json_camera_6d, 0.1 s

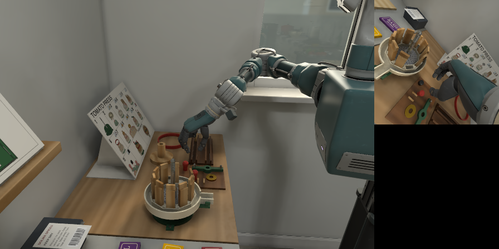R 24 82 911, -6 88 47, -99 2 -16, 28, tips 15 25 124, 24 68 125, 7 69 125, -10 41 64, -21 39 58. Base. Camera 609, 2 -91 -42
{"arm": {"position": [0.024, 0.082, 0.911], "rotation": [0.147, 0.470, -0.870, -0.987, 0.019, -0.157], "gripper": 0.028, "thumb": [0.015, 0.025, 0.124], "index": [0.024, 0.068, 0.125], "middle": [0.007, 0.069, 0.125], "ring": [-0.010, 0.041, 0.064], "little": [-0.021, 0.039, 0.058]}, "base": [0.000, 0.000, 0.000]}

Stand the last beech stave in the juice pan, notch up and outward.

{"arm": {"position": [0.027, 0.065, 0.963], "rotation": [0.112, 0.497, -0.860, -0.992, 0.009, -0.124], "gripper": 0.028, "thumb": [0.015, 0.025, 0.124], "index": [0.024, 0.068, 0.125], "middle": [0.007, 0.069, 0.125], "ring": [-0.010, 0.041, 0.066], "little": [-0.021, 0.039, 0.059]}, "base": [0.000, 0.000, 0.000]}
